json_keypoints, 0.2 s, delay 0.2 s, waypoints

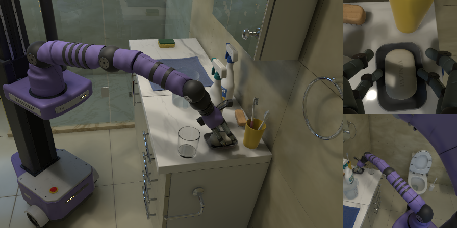R 856 177 184, 42 42 -81, 71 -71 0, 80, tips 18 -48 147, 18 48 147, -18 37 146, -18 -38 146. Camera 1142 -719 937, -41 69 -60, 83 55 6
{"arm": {"points": [805.4, 126.9, 280.5, 820.4, 211.9, 183.5, 890.8, 141.4, 183.7], "thumb": [18.4, -47.8, 146.6], "index": [18.4, 47.8, 146.6], "middle": [-18.4, 37.5, 146.4], "ring": [-18.4, -38.1, 146.4]}}

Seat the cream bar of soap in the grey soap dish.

{"arm": {"points": [805.3, 126.4, 295.8, 831.9, 199.7, 198.7, 878.9, 152.6, 198.8], "thumb": [18.4, -34.7, 146.1], "index": [18.4, 32.2, 145.6], "middle": [-18.4, 26.9, 144.8], "ring": [-18.4, -26.5, 144.8]}}
